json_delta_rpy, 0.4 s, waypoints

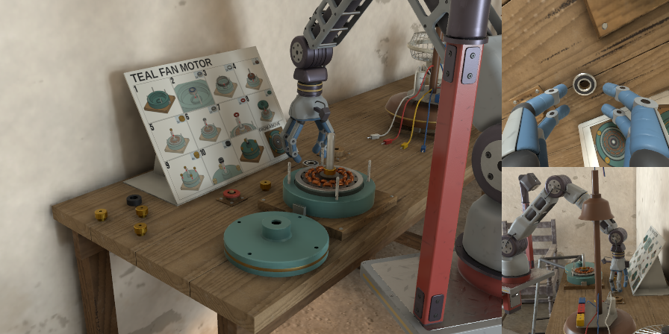R 891 139 34, 1 0 -100, -15 99 0, 52, tips 18 -34 147, 18 34 147, -18 33 146, -18 -34 146. Base. Camera -348 608 530, 90 -23 -38, -26 -97 0

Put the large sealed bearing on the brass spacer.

{"arm": {"position": {"x": -0.5, "y": 0.1, "z": -17.6}, "grip": 0.42, "thumb": {"thumb_x": 0.0, "thumb_y": -0.4, "thumb_z": 0.0}, "index": {"index_x": 0.0, "index_y": 0.4, "index_z": 0.0}, "middle": {"middle_x": 0.0, "middle_y": 0.4, "middle_z": 0.0}, "ring": {"ring_x": 0.0, "ring_y": 0.1, "ring_z": 0.1}}}
